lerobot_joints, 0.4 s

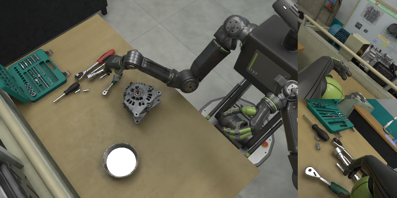R joints 44 3 33 91 -44 -91 23, 503 -510 813, 2 -5 -100, 30 -95 6, 39, tips 15 20 124, 24 73 125, 6 74 126, -10 40 66, -22 39 59. L joints 84 28 -51 142 32 -115 146, 430 56 1118, 66 -67 -34, -71 -70 -1, 38, tips 15 -20 124, 24 -73 125, 7 -73 125, -10 -40 66, -21 -39 60. Torso joints 297. Camera 855 181 1968, -30 -37 -88, -76 65 -1
{"right_j1.pos": 43.5, "right_j2.pos": 2.8, "right_j3.pos": 32.8, "right_j4.pos": 91.5, "right_j5.pos": -44.2, "right_j6.pos": -91.5, "right_j7.pos": 23.1, "right_grip.pos": 40, "right_thumb_x.pos": 15.4, "right_thumb_y.pos": 19.9, "right_thumb_z.pos": 124.2, "right_index_x.pos": 23.7, "right_index_y.pos": 73.3, "right_index_z.pos": 125.3, "right_middle_x.pos": 6.4, "right_middle_y.pos": 73.8, "right_middle_z.pos": 125.6, "right_ring_x.pos": -10.1, "right_ring_y.pos": 39.9, "right_ring_z.pos": 65.9, "right_little_x.pos": -21.7, "right_little_y.pos": 39.4, "right_little_z.pos": 59.4, "left_j1.pos": 83.6, "left_j2.pos": 28.1, "left_j3.pos": -51.4, "left_j4.pos": 141.9, "left_j5.pos": 31.6, "left_j6.pos": -115.4, "left_j7.pos": 145.8, "left_grip.pos": 39, "left_thumb_x.pos": 15.0, "left_thumb_y.pos": -20.4, "left_thumb_z.pos": 124.1, "left_index_x.pos": 23.6, "left_index_y.pos": -73.3, "left_index_z.pos": 125.4, "left_middle_x.pos": 6.5, "left_middle_y.pos": -72.9, "left_middle_z.pos": 124.9, "left_ring_x.pos": -9.7, "left_ring_y.pos": -40.4, "left_ring_z.pos": 66.0, "left_little_x.pos": -20.9, "left_little_y.pos": -39.4, "left_little_z.pos": 60.0, "t1.pos": 296.9}

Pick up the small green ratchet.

{"right_j1.pos": 36.2, "right_j2.pos": 7.1, "right_j3.pos": 27.8, "right_j4.pos": 89.7, "right_j5.pos": -36.5, "right_j6.pos": -90.6, "right_j7.pos": 30.6, "right_grip.pos": 40, "right_thumb_x.pos": 15.4, "right_thumb_y.pos": 19.5, "right_thumb_z.pos": 124.3, "right_index_x.pos": 23.6, "right_index_y.pos": 73.5, "right_index_z.pos": 125.3, "right_middle_x.pos": 6.3, "right_middle_y.pos": 74.3, "right_middle_z.pos": 125.3, "right_ring_x.pos": -10.1, "right_ring_y.pos": 40.0, "right_ring_z.pos": 65.6, "right_little_x.pos": -21.4, "right_little_y.pos": 39.4, "right_little_z.pos": 59.4, "left_j1.pos": 83.5, "left_j2.pos": 28.2, "left_j3.pos": -51.5, "left_j4.pos": 141.9, "left_j5.pos": 31.5, "left_j6.pos": -115.4, "left_j7.pos": 145.8, "left_grip.pos": 40, "left_thumb_x.pos": 15.1, "left_thumb_y.pos": -20.2, "left_thumb_z.pos": 124.1, "left_index_x.pos": 23.7, "left_index_y.pos": -73.5, "left_index_z.pos": 125.4, "left_middle_x.pos": 6.5, "left_middle_y.pos": -73.0, "left_middle_z.pos": 124.9, "left_ring_x.pos": -9.7, "left_ring_y.pos": -40.4, "left_ring_z.pos": 65.7, "left_little_x.pos": -20.6, "left_little_y.pos": -39.5, "left_little_z.pos": 60.1, "t1.pos": 297.3}
